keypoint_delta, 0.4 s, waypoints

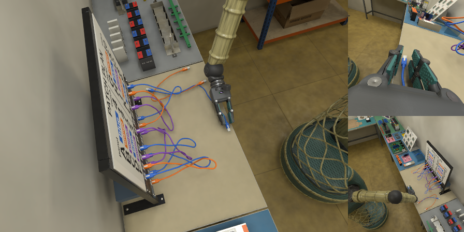R 123 902 437, 18 35 -92, -98 1 -19, 25. Base. Camera 1757, -10 88 46, 99 12 0

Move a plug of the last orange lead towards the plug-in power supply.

R493476503507505506508505502 B500500500
